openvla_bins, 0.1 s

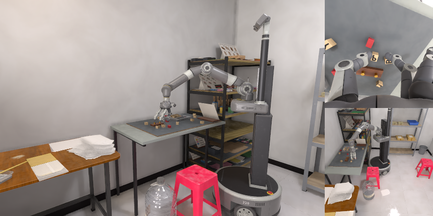R 32 105 1776, -3 99 12, -63 8 -77, 34, tips 0 -31 176, 30 124 157, 0 27 178, -30 124 157. Base. Camera 491, -1 -99 -17

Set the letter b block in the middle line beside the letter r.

126 132 121 126 120 128 58 128 128 128 128 128 128 128 128 128 128 128 128 128 128 128
